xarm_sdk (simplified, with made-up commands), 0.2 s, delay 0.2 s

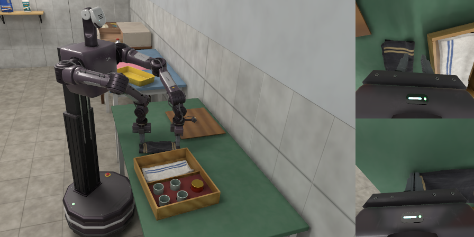R 359 44 13, 1 0 -100, 87 50 1, 2. L 600 51 86, -1 0 -100, 52 -85 0, 34. Base. Camera 1232 -1249 1027, -39 79 -48, 89 46 5
right.set_servo_cartesian([358.9, 44.3, 13.4, 179.4, 0.1, 119.9])
right.set_gripper_position(15)
left.set_servo_cartesian([599.8, 50.7, 85.7, -179.8, 0.3, 31.4])
left.set_gripper_position(261)
base.move(0.0, 0.0, 0.0)

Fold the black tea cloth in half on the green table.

right.set_servo_cartesian([359.1, 41.3, 19.8, 179.8, 0.1, 119.8])
right.set_gripper_position(0)
left.set_servo_cartesian([599.6, 50.5, 86.0, -179.8, 0.2, 31.4])
base.move(0.0, -0.1, 0.0)
